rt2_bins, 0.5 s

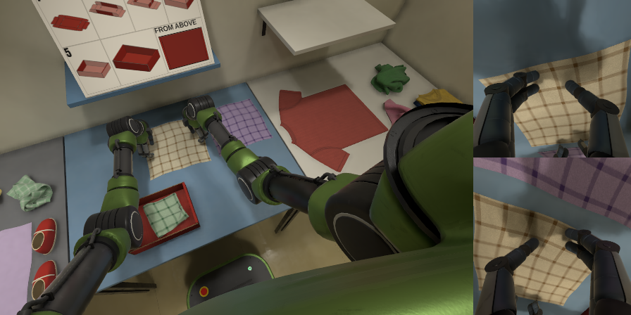R 704 -109 32, 0 1 -100, -92 -39 0, 40, tips 0 -29 145, 12 28 147, -12 28 147. L 718 96 31, 0 0 -100, 91 -41 0, 40, tips 0 29 145, 12 -28 147, -12 -28 147. Base. Camera 97 -28 842, 46 -21 -87, -41 -91 0

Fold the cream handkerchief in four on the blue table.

0 129 128 127 128 128 128 174 128 128 128 128 128 128 128 128 128 128 127 128 128 128 128 173 128 128 128 128 128 128 128 128 128 128 128 128
